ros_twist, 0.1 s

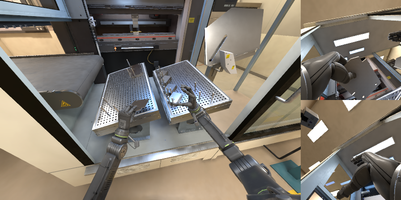R 502 -229 992, 22 94 27, -8 -25 96, 81, tips 13 -10 103, 18 88 105, 3 90 105, -11 91 103, -24 88 86. L 523 -10 936, 85 -52 2, -2 -6 -100, 0, tips 13 -33 104, 18 -44 105, 3 -40 105, -11 -39 102, -22 -39 92. Camera 138 -18 1284, 77 -15 -62, -19 -98 0

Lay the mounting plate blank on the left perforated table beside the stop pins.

right_twist: {linear: {x: -0.001, y: -0.003, z: -0.001}, angular: {x: 0.00, y: 0.00, z: 0.00}}
right_gripper: {position: 0.080}
right_thumb: {thumb_x: 0.000, thumb_y: 0.000, thumb_z: 0.000}
right_index: {index_x: 0.000, index_y: 0.000, index_z: 0.000}
right_middle: {middle_x: 0.000, middle_y: 0.000, middle_z: 0.000}
right_ring: {ring_x: 0.000, ring_y: 0.000, ring_z: 0.000}
right_little: {little_x: 0.000, little_y: 0.000, little_z: 0.000}
left_twist: {linear: {x: 0.011, y: -0.013, z: -0.111}, angular: {x: -0.04, y: -0.01, z: 0.12}}
left_gripper: {position: 0.000}
left_thumb: {thumb_x: 0.000, thumb_y: 0.000, thumb_z: 0.000}
left_index: {index_x: 0.000, index_y: 0.000, index_z: 0.000}
left_middle: {middle_x: 0.000, middle_y: 0.000, middle_z: 0.000}
left_ring: {ring_x: 0.000, ring_y: 0.000, ring_z: 0.000}
left_little: {little_x: 0.000, little_y: 0.000, little_z: 0.000}
